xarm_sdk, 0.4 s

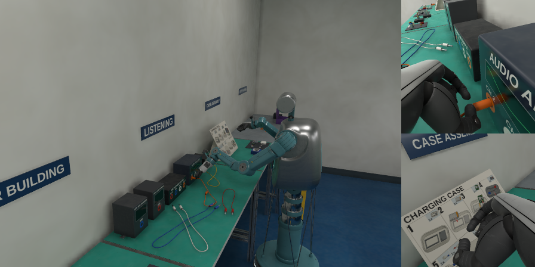R 522 -383 1086, 72 42 -55, 50 -87 0, 7, tips 18 31 106, 18 63 108, 6 44 74. L 644 211 876, 54 3 -84, 7 -100 1, 4, tips 16 -33 106, 18 -59 108, 7 -45 63. Base. Camera -97 1973 1710, 36 -89 -26, -93 -38 1
right.set_servo_cartesian([521.6, -382.5, 1085.9, -179.7, -56.9, 29.7])
right.set_gripper_position(65)
right.move_thumb(17.9, 30.9, 106.0)
right.move_index(18.1, 62.9, 107.5)
right.move_middle(6.2, 43.5, 74.3)
left.set_servo_cartesian([643.9, 210.8, 875.9, 179.4, -33.0, 4.2])
left.set_gripper_position(36)
left.move_thumb(16.4, -33.2, 105.9)
left.move_index(18.2, -59.4, 108.1)
left.move_middle(6.6, -45.3, 62.7)
base.move(0.0, 0.0, 0.0)

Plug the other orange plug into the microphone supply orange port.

right.set_servo_cartesian([521.3, -382.5, 1085.7, -179.7, -56.9, 29.8])
right.set_gripper_position(68)
right.move_thumb(18.2, 30.5, 106.6)
right.move_index(18.0, 63.0, 107.6)
right.move_middle(5.4, 43.8, 74.1)
left.set_servo_cartesian([597.9, 247.0, 919.4, 168.6, -35.1, -6.6])
left.set_gripper_position(60)
left.move_thumb(17.4, -31.1, 106.7)
left.move_index(17.2, -63.0, 108.4)
left.move_middle(6.6, -42.8, 72.5)
base.move(0.2, 0.0, 0.0)
